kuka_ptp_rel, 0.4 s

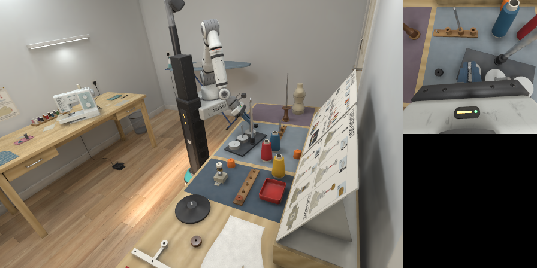R joints 116 31 130 100 33 30, -40 -480 900, 33 -56 -76, -86 -50 0, 7. Torso joints 514. Base. Camera -890 -1277 1493, 47 74 -48, 79 -59 -15

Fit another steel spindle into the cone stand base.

PTP_REL {A1 0.01, A2 1.01, A3 -0.28, A4 1.19, A5 0.25, A6 -1.39}
GRIP(0.0)
